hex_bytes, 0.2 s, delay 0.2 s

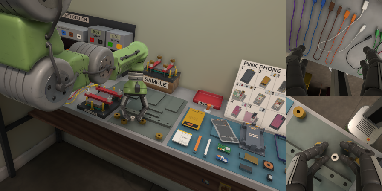R 16 475 709, 5 93 -37, -99 0 -13, 25, tips 18 -20 147, 18 20 146, -18 20 147, -18 -20 146. L -529 352 1074, 0 100 0, 100 0 -5, 126, tips 18 74 147, 18 -74 147, -18 -74 147, -18 74 147. Base. Camera 498, 5 46 88, 99 -11 0

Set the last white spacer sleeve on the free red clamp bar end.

806808806800800800E1C8008008008008008008008008008008127F6800800800800800800000800800800800800800800800800800800800800800800
